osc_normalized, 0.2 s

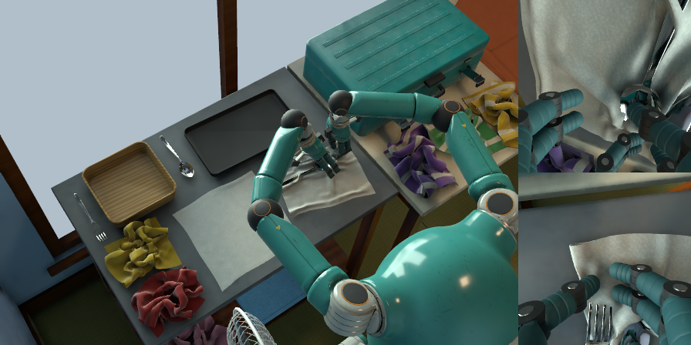R 588 -122 797, -3 -6 -100, -100 2 3, 9, tips 0 -13 145, 12 12 146, -12 14 146. L 537 -49 818, -32 -37 -87, 94 -2 -34, 40, tips 0 29 146, 12 -27 147, -12 -27 147. Base. Camera -211 707 2466, 43 -29 -85, -53 -85 2

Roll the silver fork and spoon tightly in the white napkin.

[0.000, 0.000, 0.000, 0.000, 0.000, 0.000, 0.84, 0.000, 0.000, 0.000, 0.000, 0.000, 0.000, 0.000, 0.000, 0.000, 0.000, 0.000, 0.000, 0.000, 0.000, 0.000, 0.36, 0.000, 0.000, 0.000, 0.000, 0.000, 0.000, 0.000, 0.000, 0.000, 0.000, 0.000, 0.000]
